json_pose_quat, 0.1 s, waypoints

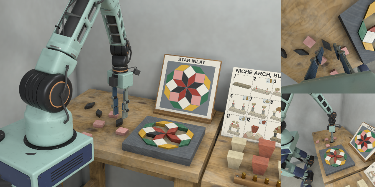R 486 89 61, -1 0 -100, -14 -99 0, 42. Base. Camera -520 -667 652, 78 51 -37, 55 -83 2
{"arm": {"position": [0.486, 0.089, 0.061], "rotation": [0.002, 0.998, -0.068, -0.003], "gripper": 0.042}, "base": [0.000, 0.000, 0.000]}

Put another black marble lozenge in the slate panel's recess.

{"arm": {"position": [0.486, 0.094, 0.059], "rotation": [0.000, 0.998, -0.057, 0.000]}}
